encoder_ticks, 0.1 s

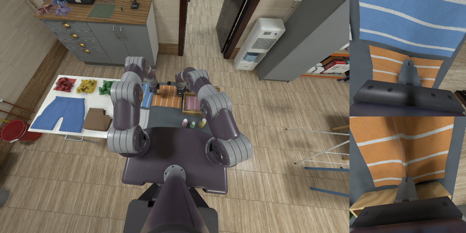R joints -24 77 15 51 -1 37 114, 523 13 857, 0 -1 -100, 100 1 0, 2. L joints 4 68 22 62 0 27 -93, 527 220 858, 1 0 -100, 100 0 1, 2. Torso joints 861. Base. Camera 0 7 1710, 36 3 -93, 9 -100 0
1777,2929,2219,2623,2040,2470,3343,2,2091,2827,2298,2750,2046,2359,984,2,861,0,0,2048

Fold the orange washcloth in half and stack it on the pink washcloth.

1776,2890,2225,2650,2039,2479,3345,0,2092,2790,2301,2776,2045,2370,985,1,861,0,0,2048
